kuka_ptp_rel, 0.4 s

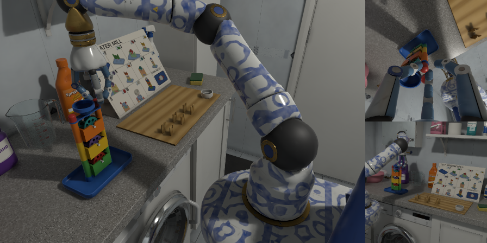R joints 40 54 89 74 126 -99 14, 562 16 240, -1 1 -100, -92 -39 1, 22, tips 0 -17 147, 24 14 146, -5 11 148. Torso joints 572. Base. Camera 74 485 559, 37 -76 -54, -91 -42 -2

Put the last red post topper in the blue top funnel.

PTP_REL {A1 0.21, A2 0.40, A3 -0.33, A4 0.90, A5 -0.21, A6 0.86, A7 0.29}
GRIP(7.2)
